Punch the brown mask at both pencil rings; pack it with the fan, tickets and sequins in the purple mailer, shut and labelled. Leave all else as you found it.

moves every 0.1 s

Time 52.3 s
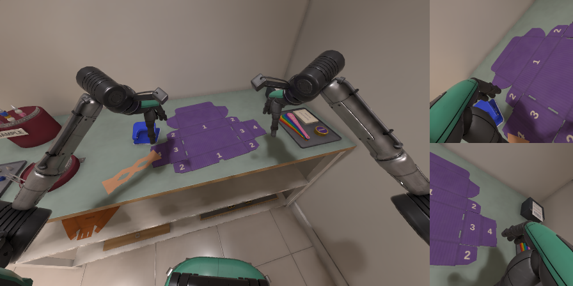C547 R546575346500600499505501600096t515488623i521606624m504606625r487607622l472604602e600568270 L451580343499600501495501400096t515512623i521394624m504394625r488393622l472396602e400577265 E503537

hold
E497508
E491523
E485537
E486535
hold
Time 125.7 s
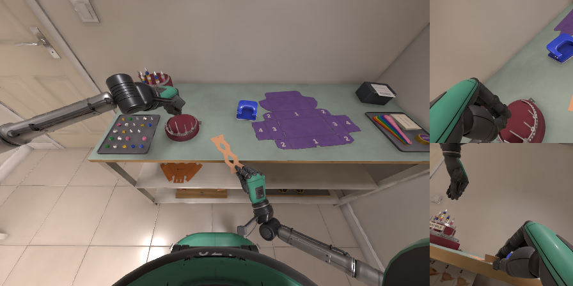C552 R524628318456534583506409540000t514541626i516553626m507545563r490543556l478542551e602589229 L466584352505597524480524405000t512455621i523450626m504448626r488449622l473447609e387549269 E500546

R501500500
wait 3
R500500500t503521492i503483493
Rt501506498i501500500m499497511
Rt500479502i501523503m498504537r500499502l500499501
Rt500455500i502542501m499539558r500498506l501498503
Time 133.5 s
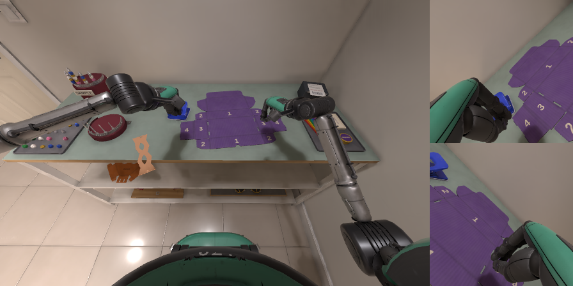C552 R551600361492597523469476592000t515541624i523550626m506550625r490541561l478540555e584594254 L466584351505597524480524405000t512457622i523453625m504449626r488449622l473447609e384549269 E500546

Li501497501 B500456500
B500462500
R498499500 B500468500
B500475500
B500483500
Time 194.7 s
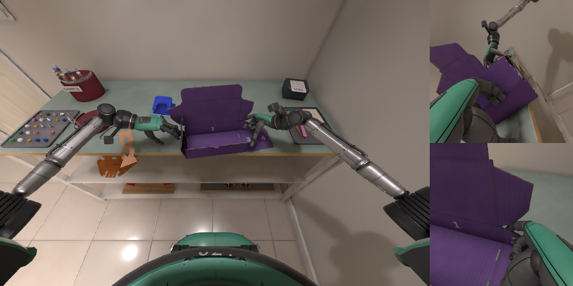C552 R535617357440579484484507598093t514471615i521615619m506543575r490540566l478540558e604576264 L453615345541591505409541490066t515494625i524413626m506413626r490459566l479461559e397575263 E500546

L525487503500500504500
L520488503500500503500m500498500
Ri501498502 L517490502500500502500i500495500m500495500
L511495501i500494500m500495500
Li500494500
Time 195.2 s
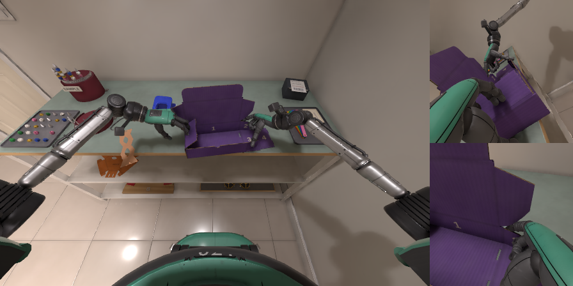C552 R535617357440579485484507598094t513471615i521616619m506543575r490540566l478540558e604576264 L463609346536593504407536490065t515494625i523415626m506413625r490459566l479461559e398573266 E500546

Rt500504502i501496501
Li501496500m500497501
Rt501503502i502497501
Li501497499
Lm500498500
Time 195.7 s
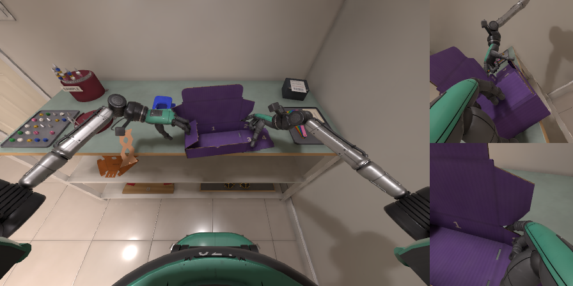C552 R535617357440579484484507598093t514471615i522615619m506543575r490540566l478540558e604576264 L463609346536593504407536490068t515494625i524411625m506412625r490459566l479461559e398573266 E500546

Rt500502501 Li500500499
Li499502500
hold
Li500502501
Lt500498500i500504501m500501501
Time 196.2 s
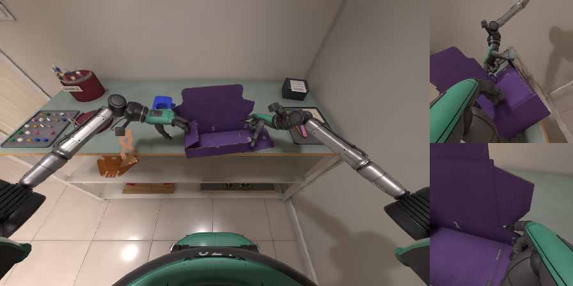C552 R535617357440579485484507598094t514470614i522615619m506543575r490540566l478540558e604576264 L463609346536593505407536490067t515494625i524412625m506412625r490459566l479461559e398573266 E500546

Rt500502502i500497502 L506498501499501502500t500496500i500506500m500505500
Ri500497501 L513496501499501504500t500496500
Rt500502501 L516499501500501505500t500496500i500505500m500505500
L514504501500501505500t500496500i500505501m500504501
L511508502499500505500t500496500i500505500m500504501
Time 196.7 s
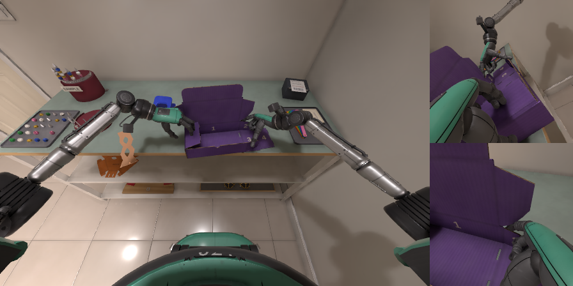C552 R535617357440579485484507598094t514470614i521614619m506543575r490540566l478540558e604576264 L469609347530595503405530491051t515488625i523423626m506422625r490459566l479461559e400573269 E500546

L509510501499500505500t500496500i500505500m500504501
L506510501500500506500t500496500i500506500m500504501
L504510501500500507500t500496500m500504500
L502510500499500508500t500495500i500505500m500505500
L501511500499500509500t500495500i500506500m500504500
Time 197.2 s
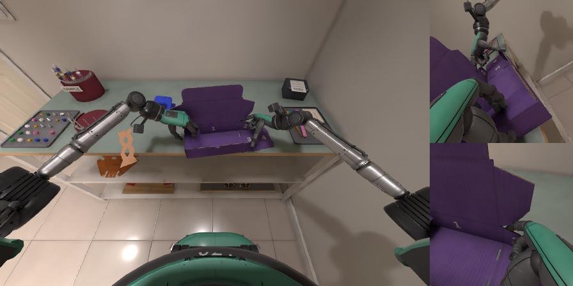C552 R535617357440579485484507598094t514470614i522614619m506543575r490540566l478540558e604576264 L471614347518598502402518490037t515482625i523431626m506430625r490459566l479461559e402572272 E500546

L499510500499500510500t500495500i501500500m500499501
L498508500499500510500t500495500i500498500
L498506499499500510500t500495500i500498500m500497500
Ri500498501 L498505499499500510500t499495500
L497504499499500509500t499495500
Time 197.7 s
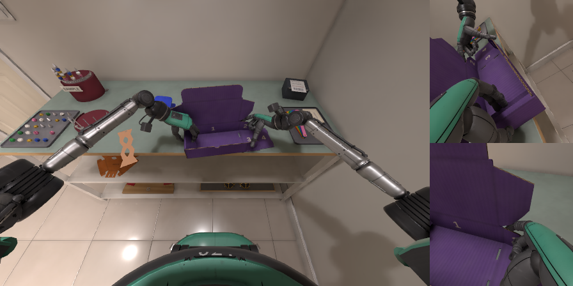C552 R535617357440579485484507598094t514469614i522614619m506543575r490540566l478540558e604576264 L470617347501600500401501490031t515474625i524429626m506428625r490459566l479461559e404570275 E500546

L497504500499500508500t500495500
Ri499498501 L499504500499500507500t500495500
L502505500499500506500t500495500
L503506501t500496500
L501506500t500500499
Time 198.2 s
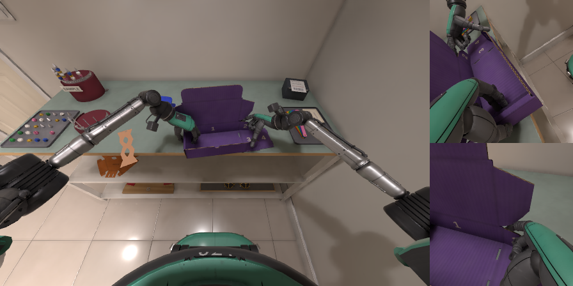C552 R534617357440579485484507598094t514470614i521614619m506543575r490540566l478540558e604576264 L470619347491600499401491490026t515469625i524429626m506427625r490459566l479461559e406569278 E500546

Rt499503502 L500506500t501490497i499506499m500504499r500500499l500500499
L500505500t502479492i499511497m500509497r500500497l500500498
Lt503472489i499514496m500513496l501500497
L501500500r500500497
Rt500504502 Lr500500497l501499497
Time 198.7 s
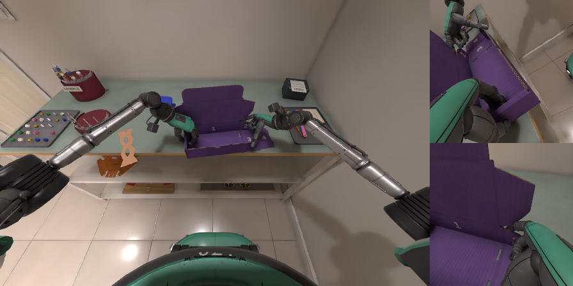C552 R535617357440579485484507598094t513470614i520614619m506543575r490540566l478540558e604576264 L469620347491600499401491490009t516462622i523437624m506438622r490459562l479461556e406570277 E500546

Lt502478491i499508498
Ri501498501 Lm499504499r500500497l500500498
Rt501505503 Lt502479491i499508498m499504499l500500498
Lt502478491m500504499r500499497l500500498
Rt502504503i502498502 Li499508498l500499498
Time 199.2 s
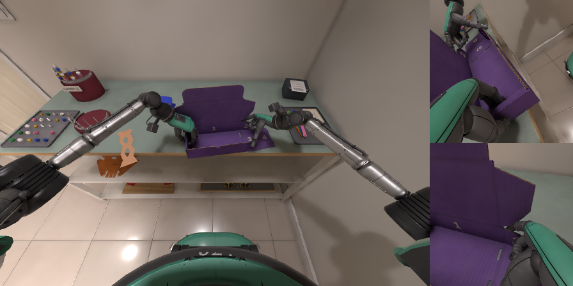C552 R535617357440579485484507598094t513470614i520614619m506543575r490540566l478540558e604576264 L469620347491600499401490490005t515459622i523440624m506440622r490459558l479460553e406570277 E500546

L501499500m500505499r500499498
L500500500l500499499
Rt502503502i502497501 L500500500i498509497r499499499l500499499
Rt502503502
Rt502503502
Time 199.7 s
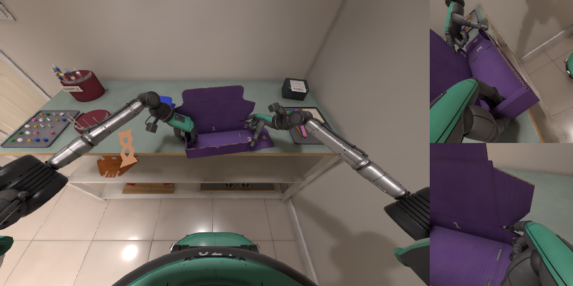C552 R535617357440579485484507598092t514472616i522615619m506543575r490540566l478540558e604576263 L469620347491600499401491490004t515458623i523439624m506439623r490457556l478458551e405570277 E500546

L501500500m500506497
Rt502503501i501498501
hold
Rt501503501
hold
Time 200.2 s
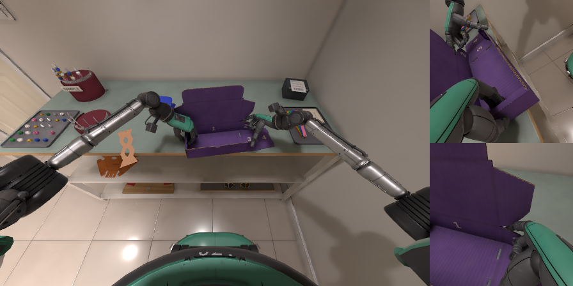C552 R535617357440579484484507598093t515471615i522615619m506543575r490540566l478540558e604576264 L469620347491600499401491490004t515458623i523439624m506439623r490457556l478458551e405570277 E500546

Ri500497501 L500500500
L499500500
hold
Lt501481491
Rt500503502
hold
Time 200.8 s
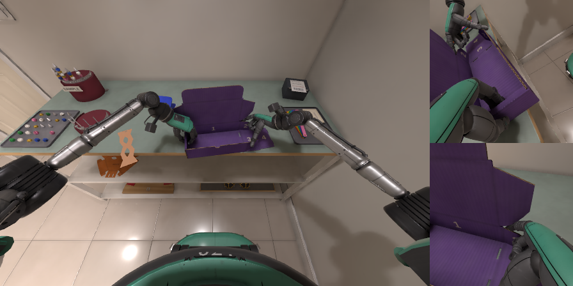C552 R535617357440579484484507598092t515472615i522614619m506543575r490540566l478540558e604576264 L468620347491600499401491490004t515458622i523439624m506439623r490457556l478458551e405570277 E500546

Rt500502501i500498501
Rt500502501
Rt500502501
Rt500502501i500498501 L500499500t502475488i499513496m499509496
Rt499501501 Lt502474487i499514495m499510496
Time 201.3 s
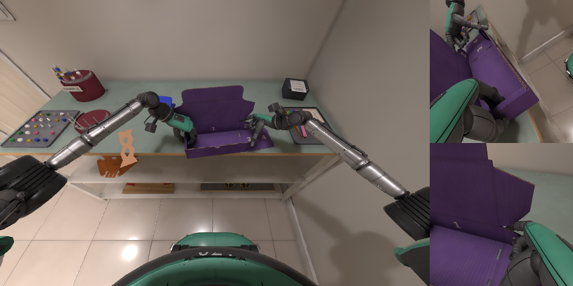C552 R535617357440579484484507598093t515471614i522615619m506543575r490540566l478540558e604576264 L468620347491600499401491490004t515458622i523439624m506439623r490457556l478458551e405570277 E500546

L499498500t503472486i498515494m499512495
hold
Ri499498501
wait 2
Rt500503501
hold
Rt499504502
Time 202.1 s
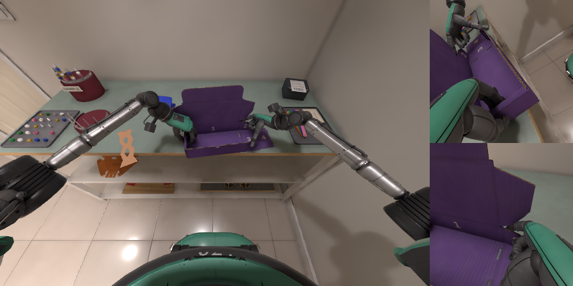C552 R534617357440579485484507598095t514470614i521615619m506543575r490540566l478540558e604576263 L468620347491600499401491490004t515458623i523439624m505440623r490457556l478458551e405570277 E500546

hold
Ri500498501
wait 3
Rt500502501i501497501
Rt499502501
Lt502473486i498515494m500512494
hold
Rt499502501
Rt499501501
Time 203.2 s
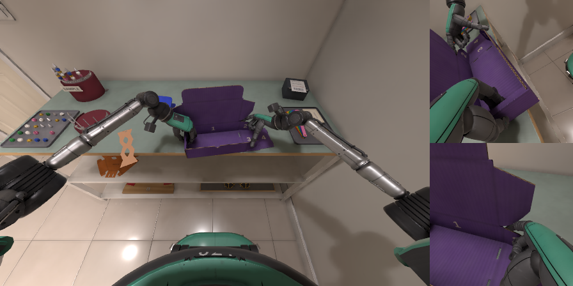C552 R535618357440579484484507598094t514470614i522614619m506543575r490540566l478540558e604576263 L468620347491600499401491490004t515458623i523439624m506440623r490457556l478458551e405570277 E500546

hold
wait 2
Rt499502501i500498501
hold
Rt499503501 L500502501t500479491i499512496m500510496
L500506503500500502500t500484493i500509497m500507497
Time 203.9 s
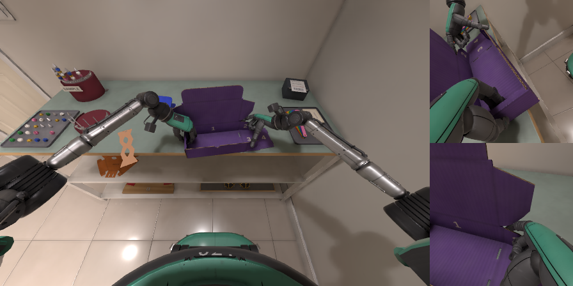C552 R534618357440579485484507598094t514470614i522614619m506543575r490540566l478540558e604576264 L468620347491600499401491490004t515458623i523439624m506440623r490457556l478458551e405570277 E500546

Rt499504502 L501509503t499487495i500507498m500506498
Ri500498501 L500512502t498489496i499506498m500504498
L500514501t498490497i499504499m500503499
L499515501t499490497i499503500m500501500
L498516500t502488495m500499501
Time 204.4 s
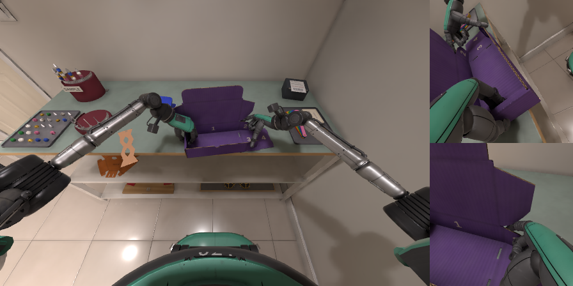C552 R534618358440579485484507598093t514471615i521615619m506543575r490540566l478540558e604576264 L469622349490600501401490490006t514462624i523441624m506441622r490457554l478458551e406570278 E500546

Rt499502501 L498518500t502488495
L497519500t502488496m500499501e502501500
Rt499501501 Lm500499501r500500502
Li500501499
Lt501488496
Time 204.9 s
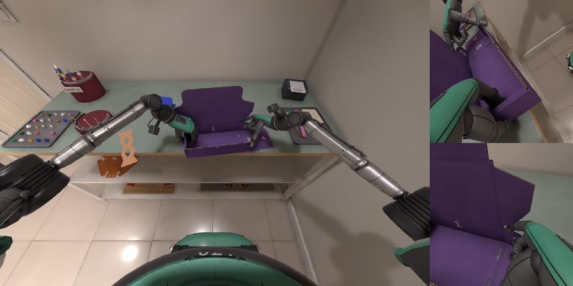C552 R534618358440579485484507598094t514471615i521615619m506543575r490540566l478540558e603576265 L469622349490599502401490490008t515463624i523441624m506440623r490457553l478458551e406570279 E500546

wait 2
L496519499
L496521499
Rt498502501 L496521499
L496521499
Ri501497502
Rt498503501
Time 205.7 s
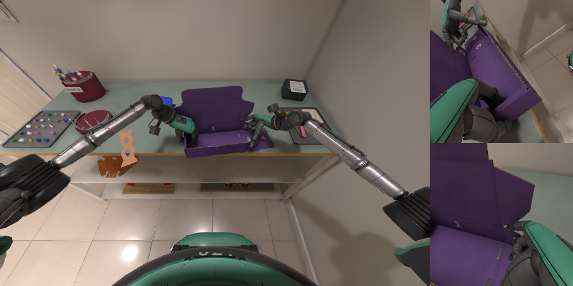C552 R534618358440579485484507598094t514471615i521616619m506543575r490540566l478540558e604576265 L469623350489599503401490490008t516464624i523442624m506440623r490457552l478458551e406570279 E500546

hold
hold
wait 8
Rt498502501
hold
Rt498501501
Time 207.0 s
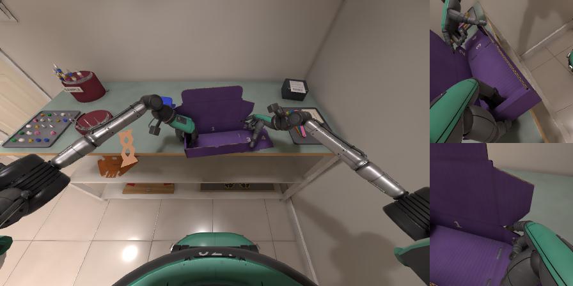C552 R534618358440579485484507599094t514471615i522616619m506543575r490540566l478540558e604576265 L469623350489599503401490490008t516464624i523442624m506440623r490457552l478458551e406570279 E500546

hold
Rt499501500
Rt499501500i500497501
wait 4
Rt500502501
hold
Rt500501501
hold
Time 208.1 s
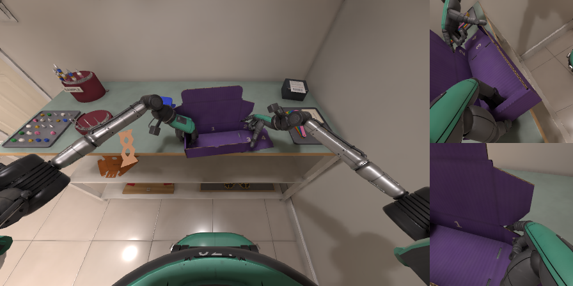C552 R534618358440579485484507598094t514470614i521615619m506543575r490540566l478540558e604576265 L469623350489599503401490490008t516464624i523442624m506440623r490457552l478458551e406570279 E500546

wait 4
Rt500502501
hold
Rt500503501
hold
Rt499503502
hold
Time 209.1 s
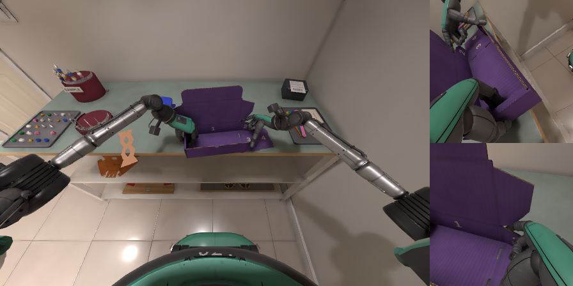C552 R534617358440579485484507598094t514471615i521615619m506543575r490540566l478540558e604576265 L469623350489599503401490490008t516464624i523442624m506440623r490457552l478458551e406570279 E500546

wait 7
Rt500503501
hold
hold
hold
hold
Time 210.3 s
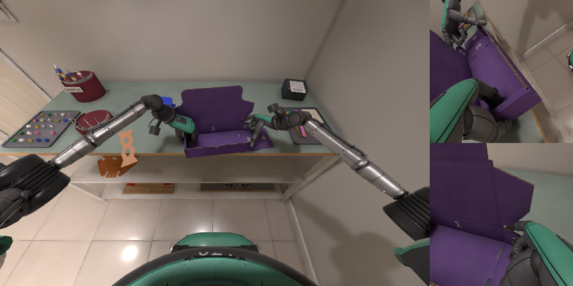C552 R534617358440579485484507598093t514471615i521615619m506543575r490540566l478540558e604576265 L469623350489599503401490490008t516464624i523442624m506440623r490457552l478458551e406570279 E500546

Rt499503502 L496514498t501484495i500502500m500501500
Rt499502502 L496508498t502475490i499506498m500505498r500500505l500500501
Rt499502501 L496504499t503469486i498510497m499508496
L497501499i498510496r500500503
L498501499497499503500t504469486i498511496m500507497
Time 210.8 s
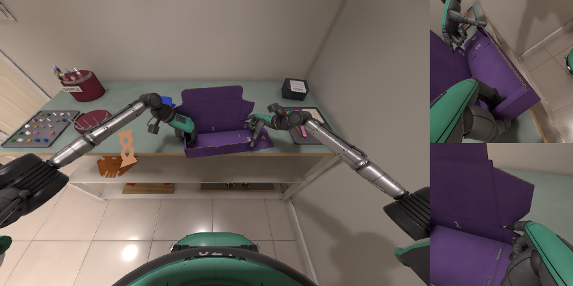C552 R534618357440579485484507598094t514471615i522615619m506543575r490540566l478540558e604576264 L468622348489599501401489490004t515461624i523442624m506442622r490457554l477458552e406569278 E500546

Rt500502501 L499501499497499506500i499512495m500507497l501500499
Ri499498501 L500501500
L500500500498500501500t503471486
Rt499502501i499498501
Rt499501501
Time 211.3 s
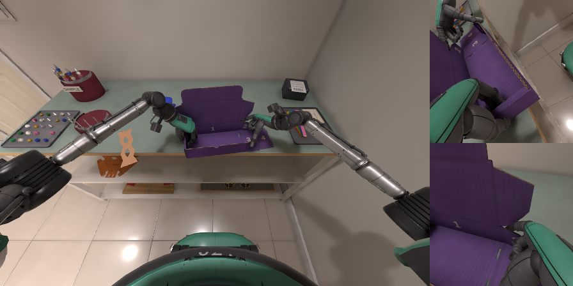C552 R534618357440579485484507598094t514471614i521615619m506543575r490540566l478540558e604576264 L468622348483599499402483490004t516460624i524441624m506442623r490457554l478458551e407569279 E500546

hold
hold
L500501500
L500504500t502476489i498510497m500505498
L500506500t502479491i498508497m500504499
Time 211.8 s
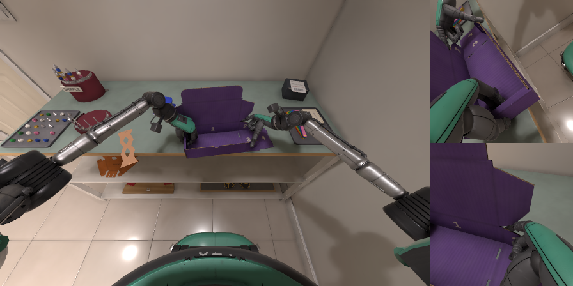C552 R534618357440579485484507598094t514470615i521615619m506543575r490540566l478540558e604576264 L468622348483599500402483490004t516460624i524441624m506442623r490457554l478458551e407569279 E500546

Rt499502501 L500509499t502481492i498507497m500502499
L500512499t501483493i499507498m500501500
L500514499t501484493i499506498
Rt499503501 L499517499t501484494i500504499
L499518499t501484494i499503499
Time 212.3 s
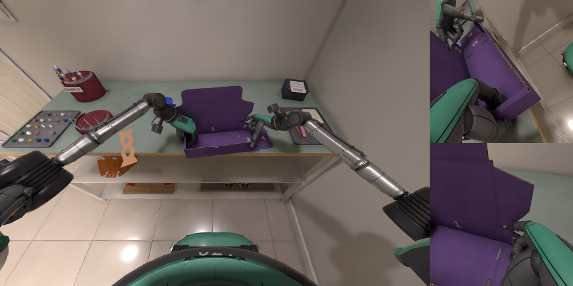C552 R534618358440579485484507598094t514471614i521615619m506543575r490540566l478540558e604576264 L469623349483599501402483490005t516463624i523443624m506442623r490457553l478458550e408569280 E500546

L498519499m499500500
L498519499t500484494m500499500
Lt500484495i500502500
Rt500502501 Lt500484495
Rt500501501
Li500502499
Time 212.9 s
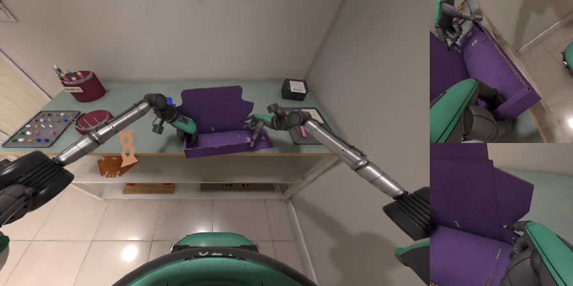C552 R534618358440579485484507598094t514471614i521615619m506543575r490540566l478540558e604576265 L469623349483598501402483490007t516464625i523443624m506441623r490458552l478458550e408569280 E500546

Rt499501501 L497518498
L497520498
Ri500497501 L497522498t500484495
hold
hold
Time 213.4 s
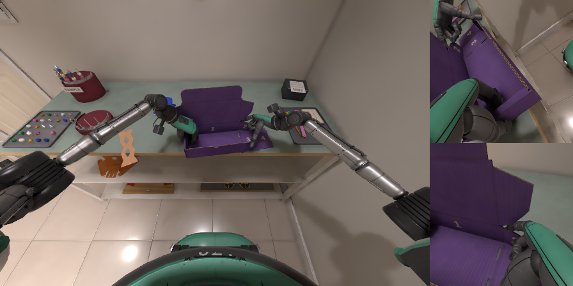C552 R534618358440579485484507598094t514470615i521615619m506543575r490540566l478540558e604576265 L469624350482598502402483490008t516465625i523443624m506441623r490458551l478458550e408570281 E500546

hold
hold
Rt499500501 L496522498
L496524498
hold
hold
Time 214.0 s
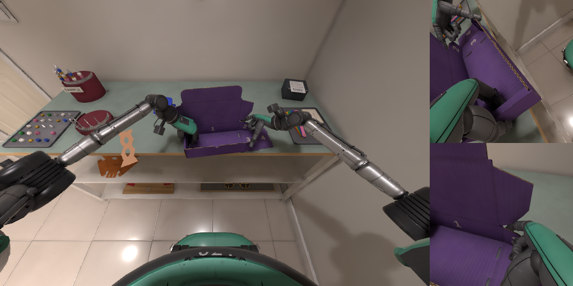C552 R534618358440579485484507598090t515474617i522615619m506543575r490540566l478540558e604576265 L469624350482598502402482490008t516466625i523444624m506441623r490458550l478458550e408570281 E500546

hold
hold
Rt499496497
Rt499496497
Rt499497498
hold
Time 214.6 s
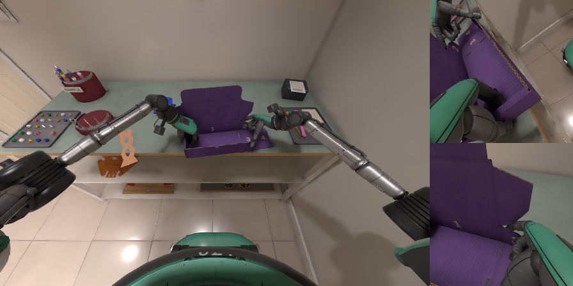C552 R534618358440579485484507598095t514469614i522615619m506543575r490540566l478540558e604576265 L469624350482598502402482490008t516466626i523444624m506441623r490458550l478458550e408570281 E500546

hold
Rt499501500
Rt499502501
Rt499503501
Rt499504502
hold
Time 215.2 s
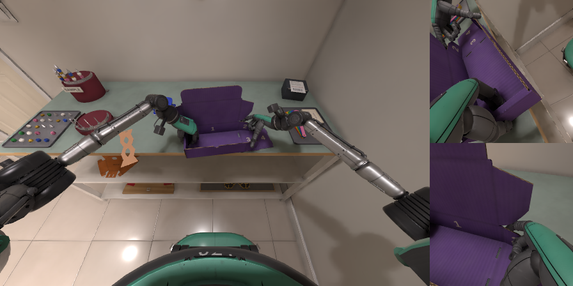C552 R534618358440579485484507598094t514470614i522615619m506543575r490540566l478540558e604576265 L469624350482598502402482490008t516466626i523444624m506441623r490458550l478458550e408570281 E500546

Ri499498501
Rt500503502
hold
Rt500503502
hold
